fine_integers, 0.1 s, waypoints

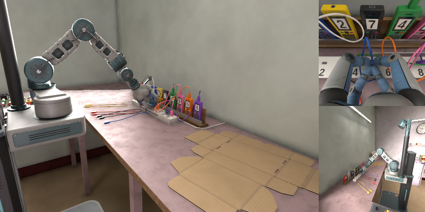R 602 104 47, 64 -1 -77, -55 -70 -45, 8, tips 0 -19 154, 19 0 155, 0 8 151, -8 0 151. Base. Camera -42 -921 416, 54 79 -30, 83 -56 1
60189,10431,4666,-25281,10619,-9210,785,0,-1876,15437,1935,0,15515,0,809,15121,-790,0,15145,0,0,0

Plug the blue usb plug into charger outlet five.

60175,10439,4465,-25193,10620,-9107,0,0,-1176,15137,435,0,14815,0,509,14821,-490,0,14845,-67,0,1
